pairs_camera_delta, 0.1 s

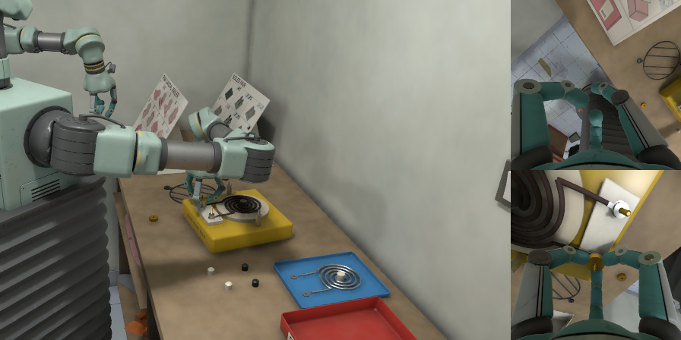R -154 94 1449, -8 92 39, -93 7 -35, 19, tips 0 -19 132, 14 10 131, -14 9 131. L -475 -182 1616, 5 80 59, 97 -19 17, 10, tips 0 -1 147, 16 -9 108, -17 -9 108. Base. Camera 756, 8 -91 -40

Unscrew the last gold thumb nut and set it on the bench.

R: position x=+1 y=-2 z=+1 rotation rx=+3.1 ry=-31.2 rz=-13.3 grip=-15 thumb thumb_x=+0 thumb_y=+11 thumb_z=-7 index index_x=-13 index_y=-11 index_z=-11 middle middle_x=+13 middle_y=-10 middle_z=-10 | L: position x=+0 y=+0 z=+0 rotation rx=+0.0 ry=+0.0 rz=+0.1 thumb thumb_x=+0 thumb_y=+0 thumb_z=+0 index index_x=+0 index_y=+0 index_z=+0 middle middle_x=+0 middle_y=+0 middle_z=+0 | base forward=+0 left=+0 turn_left=+0.0
